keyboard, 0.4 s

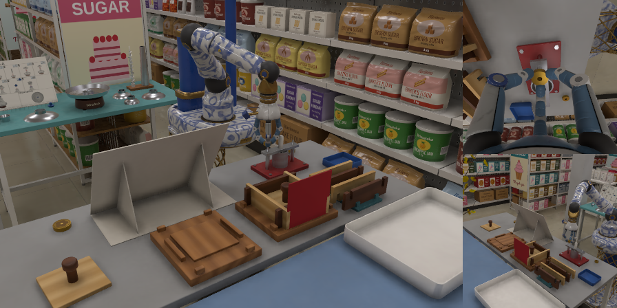R 126 572 1398, 2 100 0, 5 0 100, 23, tips 0 -20 146, 17 10 146, -16 11 146. Base. Camera 700, 0 41 91, 100 1 0

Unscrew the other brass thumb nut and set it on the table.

> a1 r8 e1 x15
